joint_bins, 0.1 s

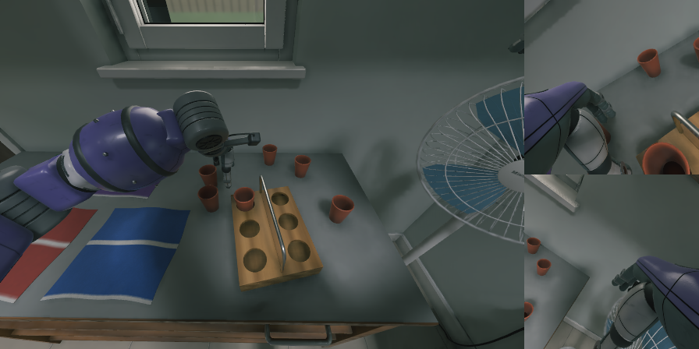R joints 37 120 24 98 114 -77 19, 444 -376 1222, 0 0 -100, 100 0 0, 96, tips 15 -12 123, 21 106 124, 4 106 125, -13 107 122. L joints 103 36 -67 113 44 -98 73, 550 93 931, -1 0 -100, -99 -13 0, 70, tips 15 -5 124, 24 -89 126, 6 -89 125, -10 -41 66. Torso joints 363. Base. Head 0 42. Camera 189 0 1249, 74 0 -67, 0 -100 0

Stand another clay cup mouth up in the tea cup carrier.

128 128 128 128 128 128 128 255 128 128 128 128 128 128 128 128 128 128 128 128 129 132 128 121 132 138 117 202 128 128 128 128 128 128 128 128 128 128 128 128 128 128 128 128 128 128
